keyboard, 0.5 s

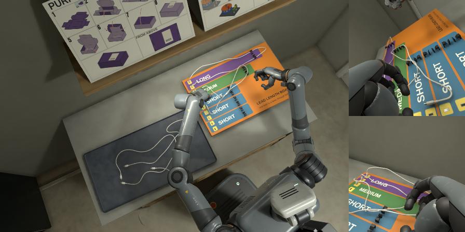R 365 1330 568, -44 86 -25, -49 0 87, 13, tips 17 26 107, 26 67 109, 6 44 75, -13 40 67. L 74 1401 495, 5 100 2, -75 5 -66, 9, tips 17 -28 107, 26 -64 109, 6 -44 75, -13 -40 66. Base. Camera 1508, -5 96 29, 100 5 0

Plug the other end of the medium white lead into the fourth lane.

R> x1 L> d22 f36 w12 i2 e5 j4
